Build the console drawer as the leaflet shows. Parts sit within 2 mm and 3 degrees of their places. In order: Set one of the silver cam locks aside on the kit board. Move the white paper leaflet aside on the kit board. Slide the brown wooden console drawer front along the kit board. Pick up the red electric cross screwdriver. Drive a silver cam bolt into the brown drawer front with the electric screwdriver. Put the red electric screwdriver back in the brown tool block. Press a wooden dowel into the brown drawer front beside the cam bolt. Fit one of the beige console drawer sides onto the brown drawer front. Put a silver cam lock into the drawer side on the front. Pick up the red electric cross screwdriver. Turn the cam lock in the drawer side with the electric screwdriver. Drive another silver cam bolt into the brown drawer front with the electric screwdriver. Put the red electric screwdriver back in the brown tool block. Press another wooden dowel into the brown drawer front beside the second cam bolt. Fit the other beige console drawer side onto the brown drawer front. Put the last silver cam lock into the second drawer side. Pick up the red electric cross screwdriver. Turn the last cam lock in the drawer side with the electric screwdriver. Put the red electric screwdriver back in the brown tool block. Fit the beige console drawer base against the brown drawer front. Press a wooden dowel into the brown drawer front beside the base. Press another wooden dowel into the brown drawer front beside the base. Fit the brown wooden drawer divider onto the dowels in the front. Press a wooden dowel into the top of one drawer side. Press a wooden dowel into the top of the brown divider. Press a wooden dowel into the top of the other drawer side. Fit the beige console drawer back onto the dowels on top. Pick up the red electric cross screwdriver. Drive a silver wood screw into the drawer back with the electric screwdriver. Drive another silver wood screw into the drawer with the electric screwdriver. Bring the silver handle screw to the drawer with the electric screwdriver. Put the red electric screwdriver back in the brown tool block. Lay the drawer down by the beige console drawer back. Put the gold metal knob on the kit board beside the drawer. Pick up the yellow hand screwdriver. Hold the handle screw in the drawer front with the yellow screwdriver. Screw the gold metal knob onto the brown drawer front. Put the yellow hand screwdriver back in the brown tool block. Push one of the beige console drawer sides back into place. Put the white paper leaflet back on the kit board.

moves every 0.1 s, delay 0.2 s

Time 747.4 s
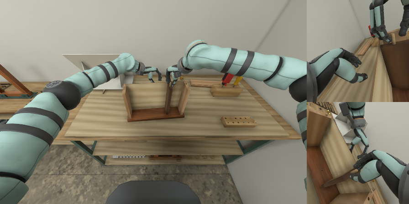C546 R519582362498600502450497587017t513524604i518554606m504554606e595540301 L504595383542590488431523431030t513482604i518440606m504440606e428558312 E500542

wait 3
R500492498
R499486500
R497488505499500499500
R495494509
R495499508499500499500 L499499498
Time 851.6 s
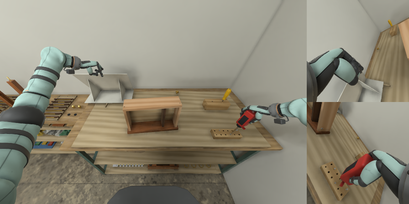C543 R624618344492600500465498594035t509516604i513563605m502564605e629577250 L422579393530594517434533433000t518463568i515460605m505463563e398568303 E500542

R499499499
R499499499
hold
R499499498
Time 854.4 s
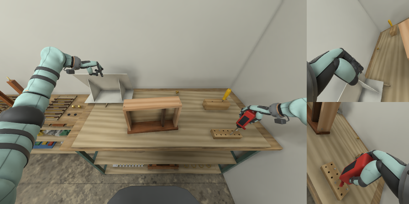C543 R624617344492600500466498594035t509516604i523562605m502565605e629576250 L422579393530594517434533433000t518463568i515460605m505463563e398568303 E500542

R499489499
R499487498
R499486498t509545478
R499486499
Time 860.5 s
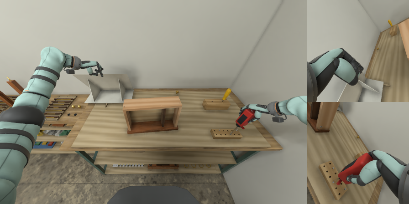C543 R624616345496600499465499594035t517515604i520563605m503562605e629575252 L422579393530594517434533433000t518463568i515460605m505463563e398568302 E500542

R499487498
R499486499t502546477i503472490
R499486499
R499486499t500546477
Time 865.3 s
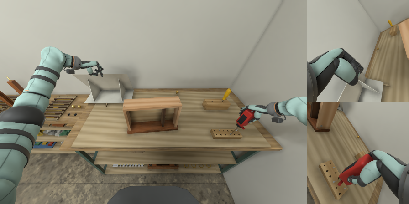C543 R624618345496600499465500594035t514515604i514563605m503562605e629576252 L422579393530594517434533433000t518463568i515460605m505463563e398568302 E500542

R499499498
R499499499
R499499499
hold
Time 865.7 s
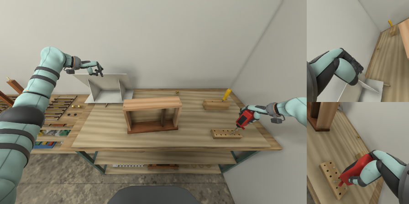C543 R624618345496600499465500594035t512515604i514563605m503562605e629576251 L422579393530594517434533433000t518463568i515460605m505463563e398568302 E500542

R499498498
R499499498
hold
R499498499
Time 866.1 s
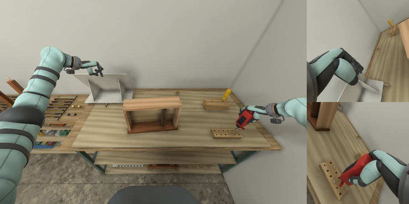C543 R624619345496600499465500594035t511515604i514563605m503563605e629577251 L422579393530594517434533433000t518463568i515460605m505463563e398568302 E500542

hold
R499498499
hold
hold
hold
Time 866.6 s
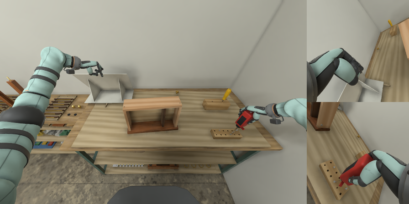C543 R624620345496600499465500594035t511515604i514563605m503563605e629577252 L422579393530594517434533433000t518463568i515460605m505463563e398568302 E500542

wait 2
R499495498
R499494498
R499493499
R499493499
R499492499
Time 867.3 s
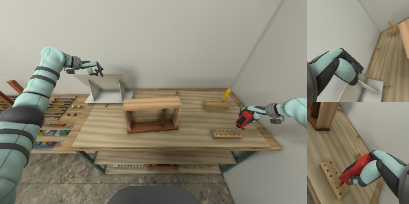C543 R624619345496600499465500594035t511515604i514563605m503563605e629576251 L422579393530594517434533433000t518463568i515460605m505463563e398568302 E500542

R499492499
hold
R498496498
hold
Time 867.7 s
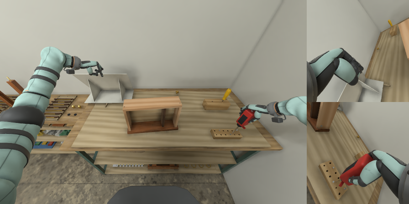C543 R624617345496600499465500594035t511515604i514563605m503563605e629575252 L422579393530594517434533433000t518463568i515460605m505463563e398568302 E500542

hold
hold
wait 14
R499497499500494501500
R500497498500487502500
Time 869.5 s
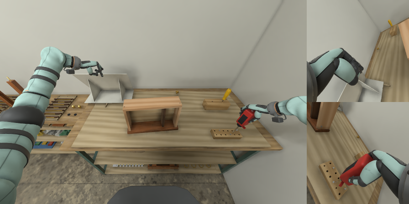C543 R623617345496600499465500594035t511515604i514563605m503563605e629575251 L422579393530594517434533433000t518463568i515460605m505463563e398568302 E500542

R500498498500484501500
R500498498500484501500
R499497498500484502500
R499497498500484502500t503545478i503471489m501482494
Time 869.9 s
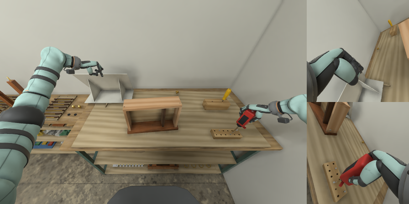C543 R624617345495600498448499586035t511515604i514563605m503563605e628577254 L422579393530594517434533433000t518463568i515460605m505463563e398568303 E500542

R500498499500487501500
R499498499500490500500
R499497498500495500500t508545479i495474491m500479493
hold
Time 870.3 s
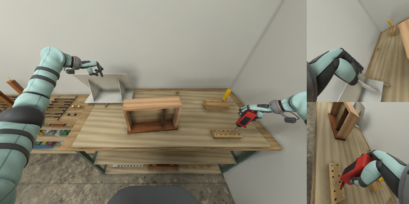C543 R624617344493600496430497571034t505516603i523561605m505565605e626578261 L422579393530594517434533433000t518463568i515460605m505463563e398568302 E500542

Rt512544479i495475490m499478492
hold
Rt513542481i498475491m500482494
R499496499t511536486i497480493m500484495
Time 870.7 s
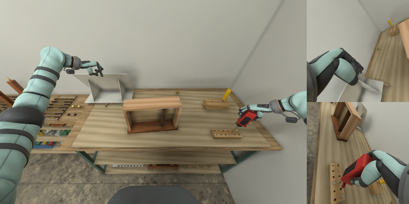C543 R624617344492600496429497571035t505516603i520562605m503565605e626578262 L422579393530594517434533433000t518463568i515460605m505463563e398568302 E500542

R499495499t511532489i496483495m500486496
R499495499t509529491i497484496
R499495499t507527492i498485496m500487497
Rt504525493i499486496m500489497
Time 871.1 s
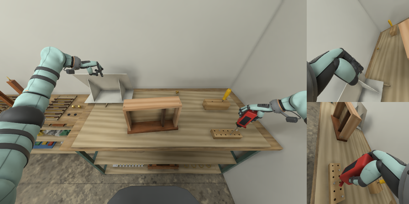C543 R624617344492600496429497571036t511515604i518563605m503564605e626578262 L422579393530594517434533433000t518463568i515460605m505463563e398568302 E500542

R499496498t502524494i500487497m500490498
Rm500491498
Rt501523495i500488498
hold
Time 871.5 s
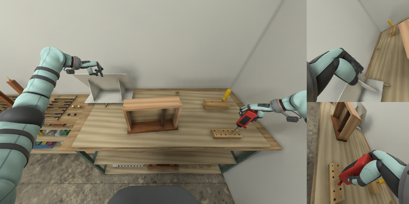C543 R624616344492600496429497571036t514514604i518564605m502563605e626578262 L422579393530594517434533433000t518463568i515460605m505463563e398568302 E500542

Rt501522495
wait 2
R498498499501500499500
R498500499501500498500
R499500499501500498500
R499499499502500498500
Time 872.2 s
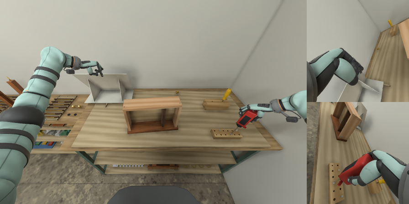C543 R624617344494600497429498571037t514514605i518564605m502563605e626578261 L422579393530594517434533433000t518463568i515460605m505463563e398568302 E500542

R499498499
hold
Rt500521495i499488498m501491498
hold
hold
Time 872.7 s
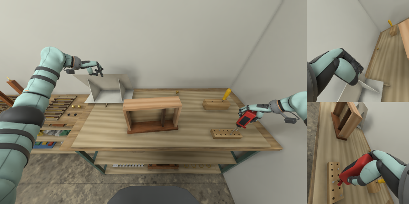C543 R624617345495600499429498571037t514514605i518564605m502563605e626578261 L422579393530594517434533433000t518463568i515460605m505463563e398568302 E500542

R498498498
hold
R498499498
hold
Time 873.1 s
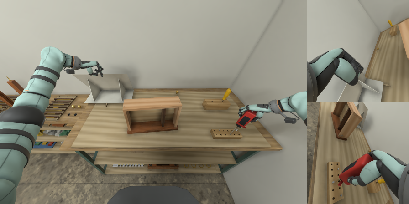C543 R624618345495600499429498571037t513514604i517564605m503563606e626578260 L422579393530594517434533433000t518463568i515460605m505463563e398568302 E500542

R499499498
R499499499
R499499499
R499499499
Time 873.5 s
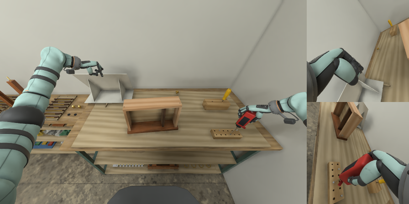C543 R624618344495600499429498571037t513514604i517564605m503563606e626579260 L422579393530594517434533433000t518463568i515460605m505463563e398568302 E500542

R499499498
R499499498
R499500499
R499500499
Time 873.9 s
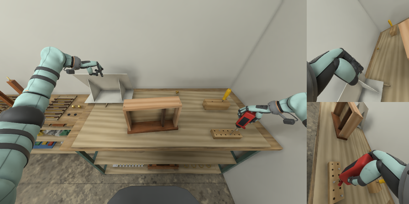C543 R624619344496600499429498571037t513514604i517564605m503563606e626579260 L422579393530594517434533433000t518463568i515460605m505463563e398568303 E500542

hold
R499499499
hold
hold
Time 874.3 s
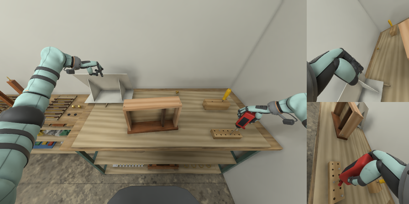C543 R624619345496600499429498571037t513514604i517564605m503563605e626579261 L422579393530594517434533433000t518463568i515460605m505463563e398568303 E500542

hold
hold
hold
R500500498
Rt500521495
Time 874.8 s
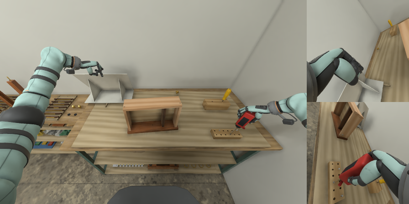C543 R624619345496600499429498571037t513514604i517564605m503563605e626579261 L422579393530594517434533433000t518463568i515460605m505463563e398568303 E500542

R499500499
hold
R500499499
R500498499
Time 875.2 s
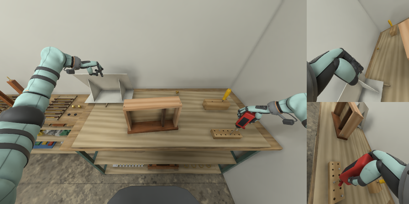C543 R624619345496600499429498571037t512514604i517564605m503563605e626579261 L422579393530594517434533433000t518463568i515460605m505463563e398568303 E500542

R500497499
hold
R499496498
R499495498
